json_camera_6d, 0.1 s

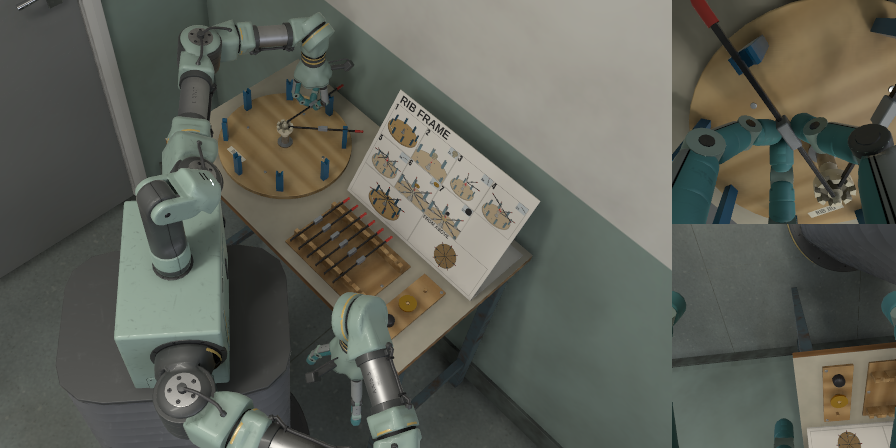R 28 285 1458, -4 56 83, -9 -83 55, 142, tips 0 -82 147, 71 41 147, -71 41 147. L -61 -314 2014, -4 56 83, 67 63 -39, 6, tips 0 14 146, 7 -6 144, -7 -6 144. Base. Camera 1592, 4 -56 -83
{"right": {"position": [0.028, 0.285, 1.458], "rotation": [-0.995, 0.049, -0.087, -0.089, -0.828, 0.554], "gripper": 0.142, "thumb": [0.000, -0.082, 0.147], "index": [0.071, 0.041, 0.147], "middle": [-0.071, 0.041, 0.147]}, "left": {"position": [-0.061, -0.314, 2.014], "rotation": [0.741, -0.540, 0.399, 0.670, 0.632, -0.390], "gripper": 0.006, "thumb": [0.000, 0.014, 0.146], "index": [0.007, -0.006, 0.144], "middle": [-0.007, -0.006, 0.144]}, "base": [0.000, 0.000, 0.000]}

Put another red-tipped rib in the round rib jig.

{"right": {"position": [0.029, 0.285, 1.458], "rotation": [-0.995, 0.049, -0.086, -0.089, -0.828, 0.553], "gripper": 0.142, "thumb": [0.000, -0.082, 0.147], "index": [0.071, 0.041, 0.147], "middle": [-0.071, 0.041, 0.147]}, "left": {"position": [-0.061, -0.307, 2.025], "rotation": [0.743, -0.537, 0.398, 0.668, 0.633, -0.391], "gripper": 0.000, "thumb": [0.000, 0.007, 0.142], "index": [0.003, -0.002, 0.141], "middle": [-0.003, -0.002, 0.142]}, "base": [0.000, 0.000, 0.000]}
